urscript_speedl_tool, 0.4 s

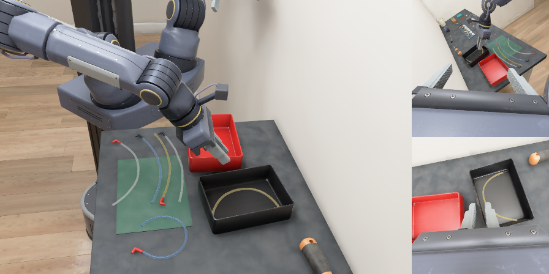R 58 540 621, 58 81 7, 8 2 -100, 18. L 88 322 964, -13 47 -87, -85 41 35, 110. Camera 651, 2 62 78, 100 -4 0

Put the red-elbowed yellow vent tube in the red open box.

speedl(in_tool([-0.046, -0.043, -0.025, -0.38, -0.04, 0.58]), a=5) # right
rq_move(214) # right
speedl(in_tool([0.000, 0.000, 0.000, 0.00, 0.00, 0.00]), a=5) # left
rq_move(0) # left
